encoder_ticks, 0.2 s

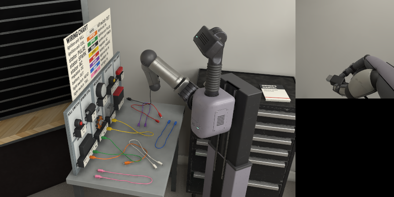R joints 138 33 -70 123 44 89 91, 104 -642 371, 32 -92 25, -88 -19 44, 6, tips 12 26 105, 13 51 106, 6 37 53, -9 36 47. Torso joints 789. Base. Camera 836 1043 1122, -35 -80 -49, -91 40 -1
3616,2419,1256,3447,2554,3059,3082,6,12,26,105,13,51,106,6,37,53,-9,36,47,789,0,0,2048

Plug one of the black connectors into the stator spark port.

3668,2350,1145,3487,2544,3082,3180,0,15,48,97,17,30,97,6,37,53,-9,36,47,789,0,0,2048
